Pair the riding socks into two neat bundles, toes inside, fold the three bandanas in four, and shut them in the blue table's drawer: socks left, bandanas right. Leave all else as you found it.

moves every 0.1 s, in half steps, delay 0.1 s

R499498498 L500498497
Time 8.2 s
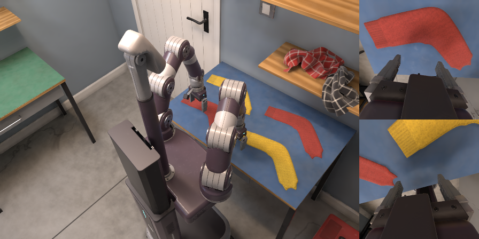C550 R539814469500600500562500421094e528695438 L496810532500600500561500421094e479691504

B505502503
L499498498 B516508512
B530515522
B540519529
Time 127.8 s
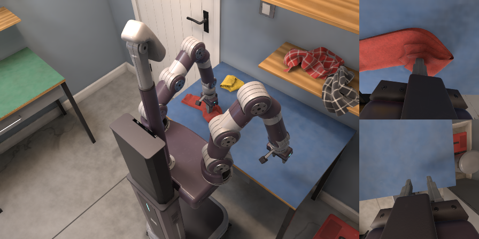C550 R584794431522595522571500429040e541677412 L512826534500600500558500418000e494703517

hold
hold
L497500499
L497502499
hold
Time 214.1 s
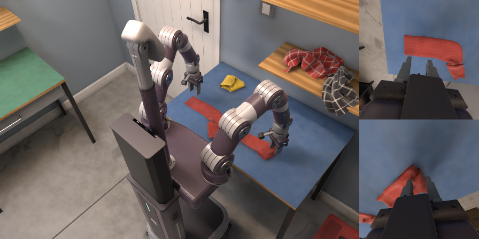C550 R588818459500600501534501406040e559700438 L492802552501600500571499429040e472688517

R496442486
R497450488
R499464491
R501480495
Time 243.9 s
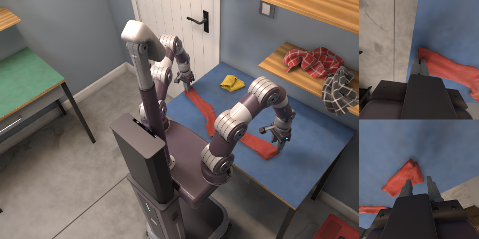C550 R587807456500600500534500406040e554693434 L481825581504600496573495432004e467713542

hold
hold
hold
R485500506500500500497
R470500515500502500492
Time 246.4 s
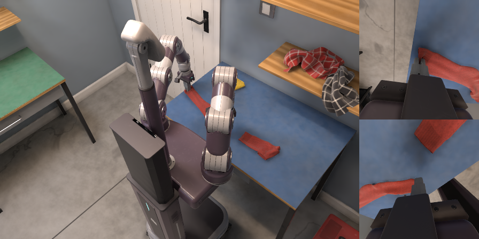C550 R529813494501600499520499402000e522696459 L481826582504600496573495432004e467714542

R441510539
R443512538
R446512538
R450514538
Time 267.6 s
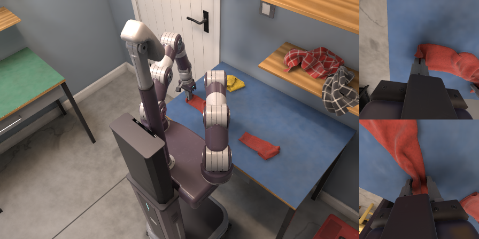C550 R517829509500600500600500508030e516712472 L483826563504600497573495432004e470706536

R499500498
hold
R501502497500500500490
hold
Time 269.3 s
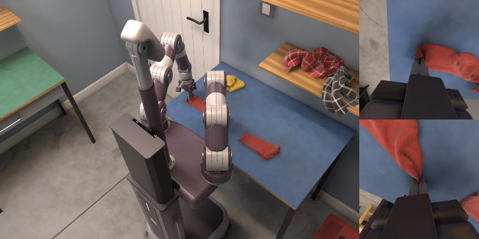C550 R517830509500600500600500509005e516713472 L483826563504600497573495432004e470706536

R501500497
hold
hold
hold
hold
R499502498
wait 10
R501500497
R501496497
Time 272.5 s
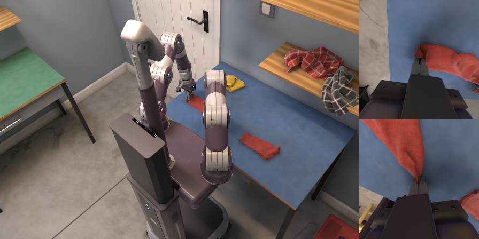C550 R517829507500600500600500509005e516711471 L483826563504600497573495432004e470706536

R499498491
R498498489
R498498489
R498498489
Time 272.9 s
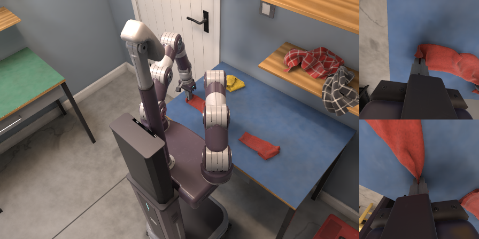C550 R516829505500600500600500509005e515710471 L483826563504600497573495432004e470706536

R497498488
R499498487
R498498485
R498498485
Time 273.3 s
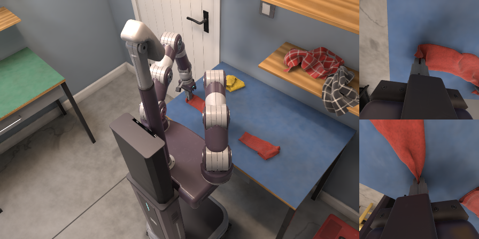C550 R516829504500600501600500509005e515710470 L483826563504600497573495432004e470706536

R498498485
R498498485
R498498485
R498498485
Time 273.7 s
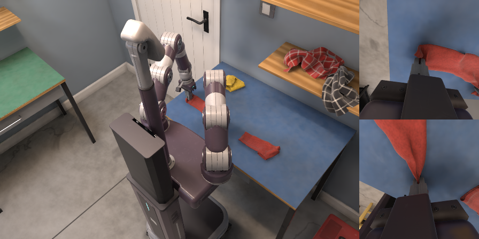C550 R516829501500600501600500509004e515709469 L483826563504600497573495432004e470706536

R497498483
R497498483
R497498483
R499498482
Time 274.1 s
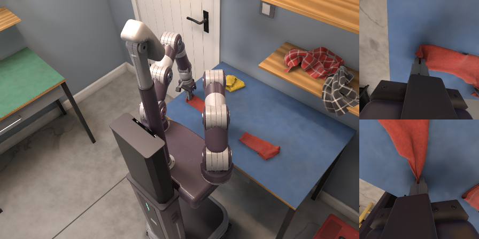C550 R515829499500600501600500509004e514708468 L483826564504600497573495432004e470706536

R498498480
R498498480
R497498479
R499498478
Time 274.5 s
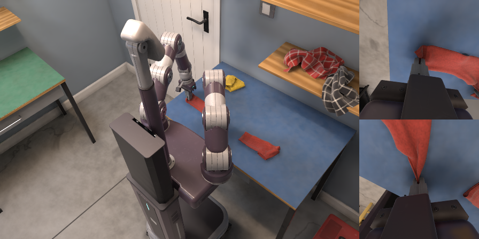C550 R514829497500600501600500509004e514707468 L483826564504600497573495432004e470706536

R500498477
R499498475
R498500473
R498500473
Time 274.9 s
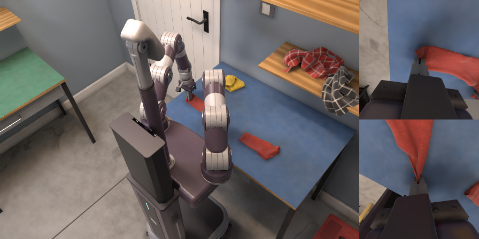C550 R514829496500600502600500509004e514707467 L483826564504600497573495432004e470706536

R499498475
hold
hold
hold
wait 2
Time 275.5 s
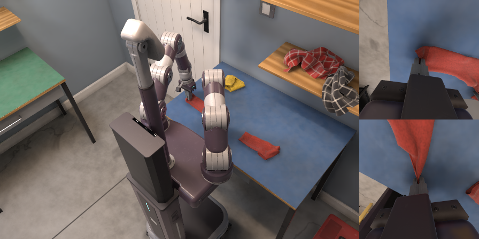C550 R513829495500600502600500509004e514706466 L483826564504600497573495432004e470706535

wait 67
R502498476
R501498474
R502498471
R502500471
R501500469
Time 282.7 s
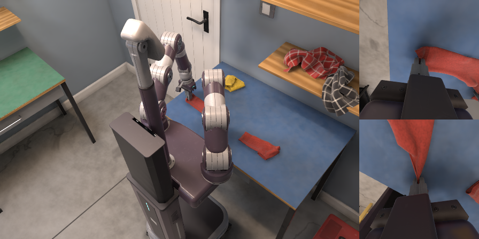C550 R513829494500600503600500509004e514706466 L483826564504600497573495432004e470706535

R500500468
R502498467
R501498465
R501500465
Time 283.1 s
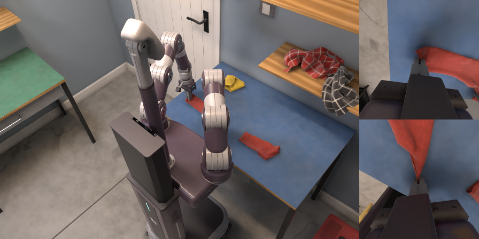C550 R513828494500600503600500509004e513706466 L483826564504600497573495432004e470706535

R501500462
R501500462
R500500461
R501498458
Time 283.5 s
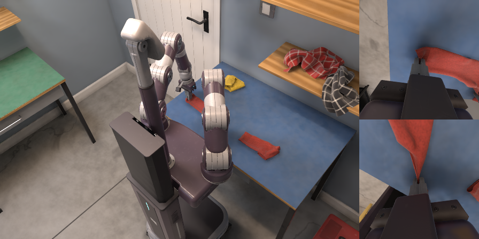C550 R513828493500600504600500509004e513705465 L483826564504600497573495432004e470706535

R501498458
R501500458
R502500455
R501500453
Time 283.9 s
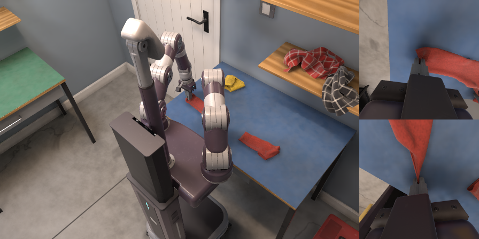C550 R513828492500600505600500509004e513705464 L483826564504600497573495432004e470706535

R500500452
R500500452
R501500451
R500502449
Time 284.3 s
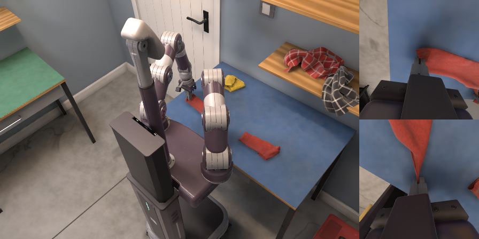C550 R512828491500600506600500509004e513704464 L483826564504600496573495432004e470706535

R501502446
R501496495500500500500
hold
hold
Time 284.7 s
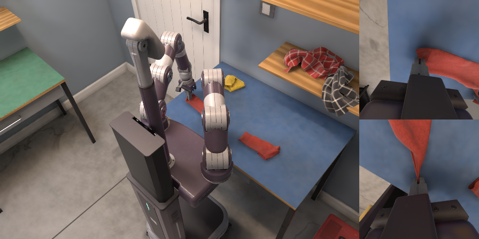C550 R512828493500600508600500509004e513704464 L483826564504600497573495432004e470706535

hold
hold
R501500481
hold
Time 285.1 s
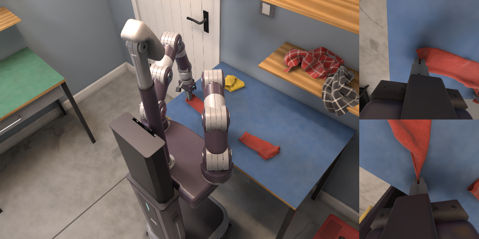C550 R513828493500600508600500509004e513704464 L483826564504600497573495432004e470706535

hold
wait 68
R498498480 L499496494
R497498479 L498496492
R496498477 L498496492
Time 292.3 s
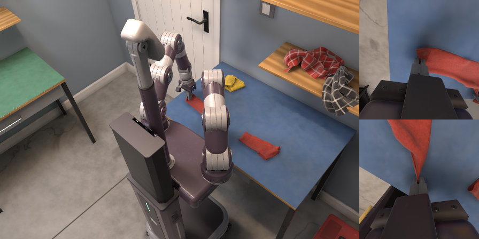C550 R512828493500600508600500509004e513704464 L483826563504600497573495432004e470706535

R495498475 L499496491
R495500475 L498496489
R496500472
R496498472 L498498492
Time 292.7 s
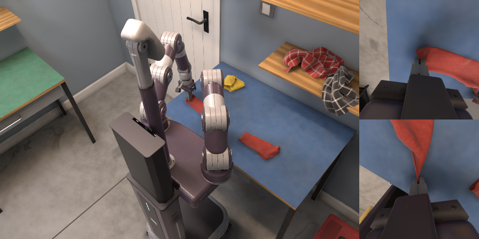C550 R511828492500600508600499508004e512704464 L482826562504600497573495432004e470705535

R496498472 L498498489
R495500471 L498496489
R495500468 L498494489
R495498468 L497496490
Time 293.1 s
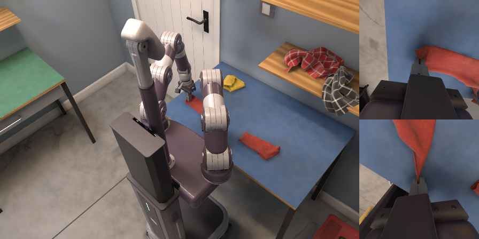C550 R510828492500600509600499508004e511704463 L482826561504600497573495432004e470705535

R495498468 L497496490
R494500466 L497496490
R493500465 L498496489
R493498465 L498496489
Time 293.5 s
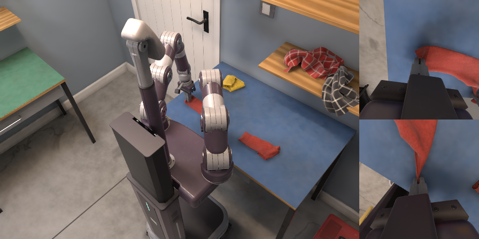C550 R509828491500600509600499508004e510704463 L482826560504600497573495432004e470704534

R494498462 L498496489
R494498462 L497496490
R495500459 L497496490
R494500457 L498494489
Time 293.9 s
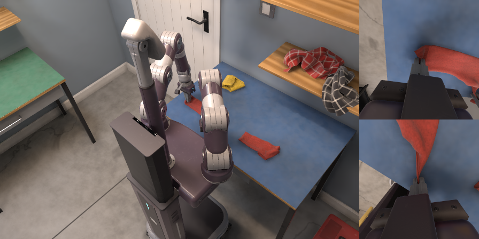C550 R508827491500600510600500508004e510703463 L481826559504600497573495432004e470704534

R494498457 L497494488
R493498456 L497496488
R492500454 L498496489
R494500453 L497494490
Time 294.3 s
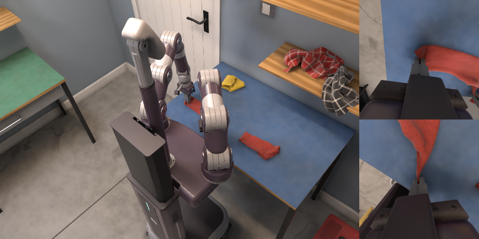C550 R507827491500599511600500508004e509703462 L481826558504600496573495432004e470704534

R494500453 L497494490
R499498494500500500500 L500494496
hold
hold
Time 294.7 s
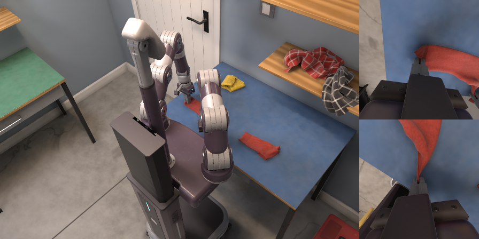C550 R507828492499599513600500507004e509704463 L481826557504600497573495432004e470704534

hold
hold
R498498480
hold
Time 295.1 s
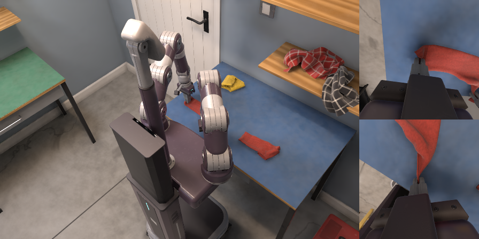C550 R507827492499599513600500507004e509704463 L481826557504600497573495432004e470704534

hold
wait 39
R499498482
R501498486
R502498487493498500500
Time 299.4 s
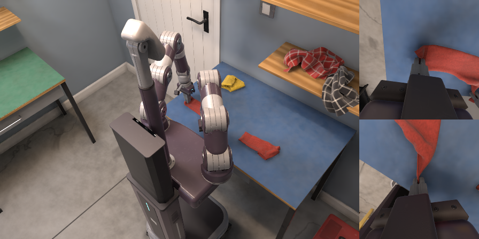C550 R507827493499599513600500507004e509704463 L481826557504600497573495432004e470704534

R504498491
R505498493493500500500
R506498494493500500500
R505498497
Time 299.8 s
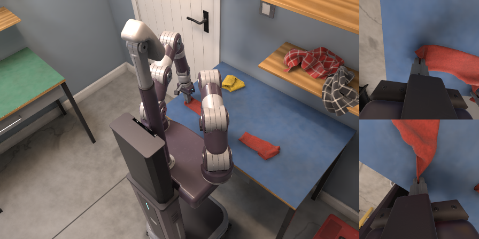C550 R508827493500600509600500508004e510704464 L481826557504600497573495432004e470704534

R504498500496498500500
R505498501493498500500
R506498503
R506498503496500500500
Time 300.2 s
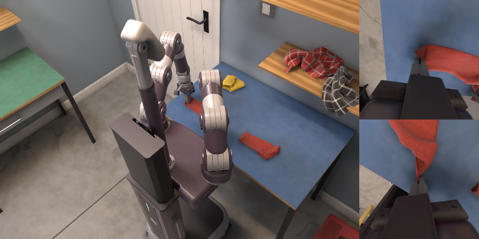C550 R509827495500600505600500509004e511705465 L481826557504600497573495432004e470704534

R506498503496500500500
R505498504
R504498507497500499500
R505498509497500499500
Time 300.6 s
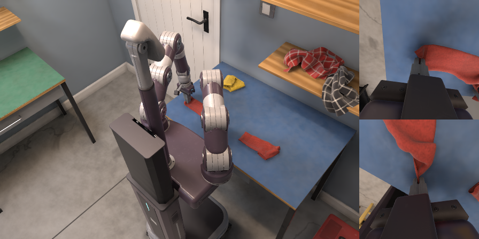C550 R510827496500600503600500509004e512706466 L481826557504600497573495432004e470704534

R507498508496500500500
R506498506496500500500
R504498507497500499500
R505498509497500499500
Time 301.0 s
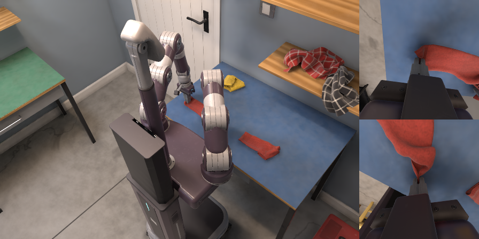C550 R512827498500600500600500509004e512707468 L481826557504600497573495432004e470704534

R505496509
R504496507
R504496507
R505496509
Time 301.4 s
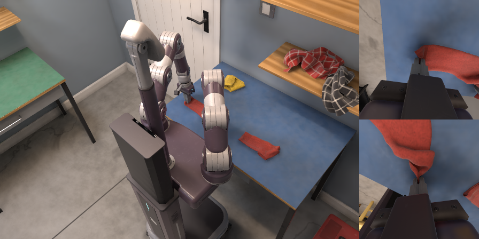C550 R513827500500600498600500508004e513708469 L481826557504600497573495432004e470704534

R503496510
R502494508
R504494507
R504494507
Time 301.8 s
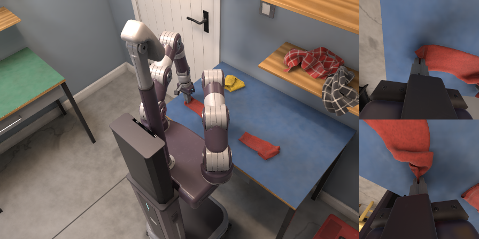C550 R513826503500600498600500509004e514708469 L481826557504600497573495432004e470704534

R504494507
R504492507
R501492506
R501492506
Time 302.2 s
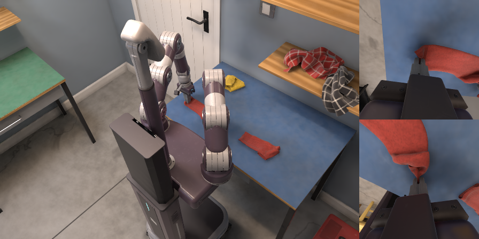C550 R514825505500600498600500509004e514708469 L481826557504600497573495432004e470704534

R502492508
R504492507
R503492505
R501492506
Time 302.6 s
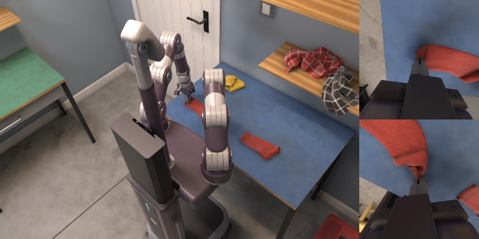C550 R515824507500600498600500508004e514708469 L481826557504600497573495432004e470704534

R502492508
R502492508
R504490507
R504490507
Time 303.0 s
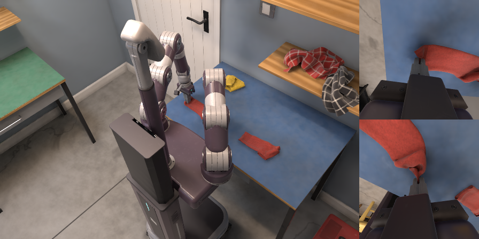C550 R515822509500600498600500508004e515707469 L481826557504600497573495432004e470704534

R502492508500502500500
R501494506499506498500
R503494505500508500500
R504494507500508500500
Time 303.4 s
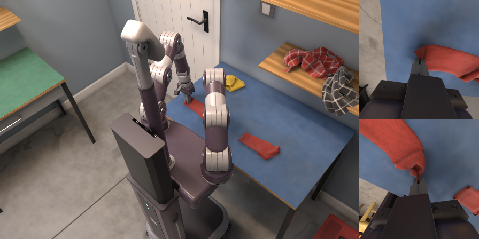C550 R516821511501600498600500506004e515707470 L481826557504600497573495432004e470704534

R502492508500510500500
R502492508502510499500
R502492508502512499500
R504492507500512500500
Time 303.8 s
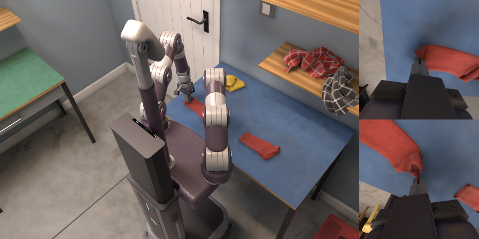C550 R516820513501600498600499498004e515708470 L481826557504600497573495432004e470704534

R504492507500512500500
R504492507500512500500
R504492507502512499500
R502492508502512499500
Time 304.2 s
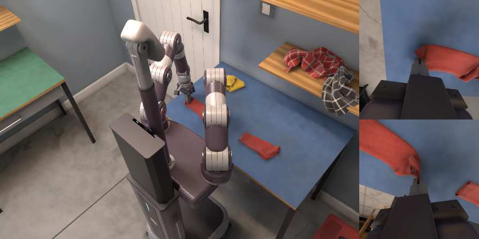C550 R517818515500600498599500489004e516708471 L481826557504600497573495432004e470704534

R502492508502512499500
R505492509500512500500
R505490509500512500500
R504490507502512499500
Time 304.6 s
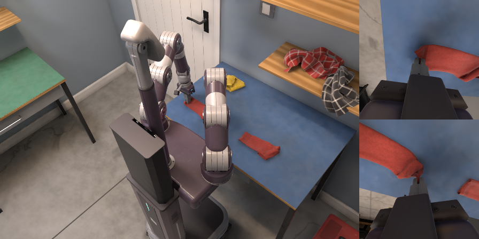C550 R518817517500600497598499481004e516708471 L481826557504600497573495432004e470704534

R504490507502510499500
R504490507502506499500
hold
R503494501503502498500
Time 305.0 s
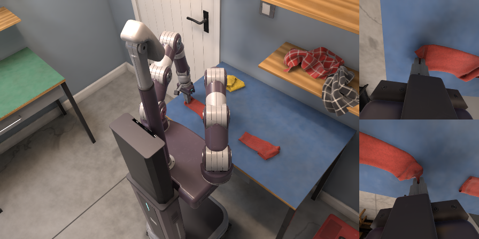C550 R518817518500600497597499475004e516709472 L481826557504600497573495432004e470704534

R503492501
hold
hold
hold
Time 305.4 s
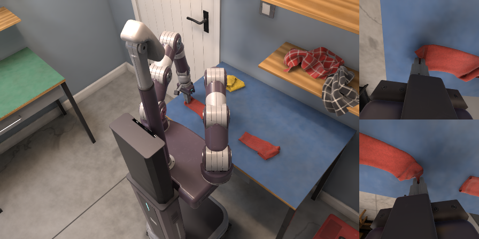C550 R518817518500600497597499475004e516709472 L481826557504600497573495432004e470704534

R503494494507494500500 L497498502500500500515
R504496484511488498500 L493498504500500500523
R505498476517482497500 L491496505
R505500472520476498500 L493492504501502502506
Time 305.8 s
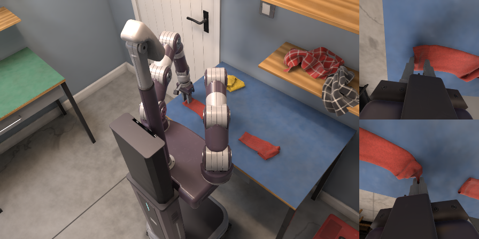C550 R518817515501600504598500483004e516706469 L480826558504600496573494432027e469704534

R506504474517474497500 L497484502503510501500
R505508476515474498500 L502476499504520502504
R502510480514474501500 L504464495505526504500
R503510485513474502500 L504458491505530504504
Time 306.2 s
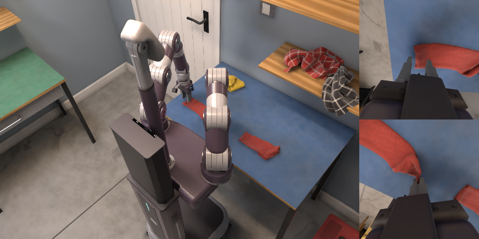C550 R519819510499599516600501502004e517703465 L480821559502600498564497423037e469700532

R502510487512474500500 L506466490504532502500
R501508490511476498500 L508478491501530502500
R499504491509482499500 L510488490501530497500
R499502491505486501500 L511496487500532496505
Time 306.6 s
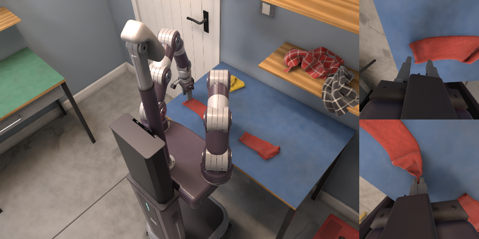C550 R520822509496597523598500519004e519704462 L481816557501600500544499410041e469696528

R500502493503488501500 L512498484500530496500
R499502494503488501500 L513498483500530496500
R499500494504488502500 L513498483499530494500
R499500494504488502500 L513498483499530494504
